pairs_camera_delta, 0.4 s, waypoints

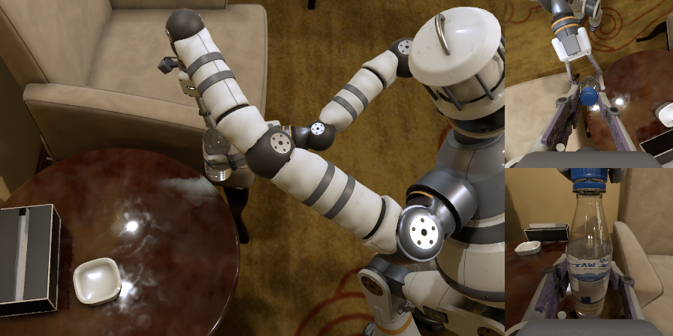R -79 -44 1371, -98 12 16, -1 -84 54, 60. L -81 -114 1263, 17 58 80, -34 79 -51, 30. Camera 1831, 3 -53 -85

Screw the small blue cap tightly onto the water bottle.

R: position x=+0 y=-1 z=-1 rotation rx=+0.1 ry=-0.5 rz=-0.5 grip=+40 | L: position x=+0 y=+0 z=+0 rotation rx=+0.1 ry=+0.2 rz=+0.6 grip=-10
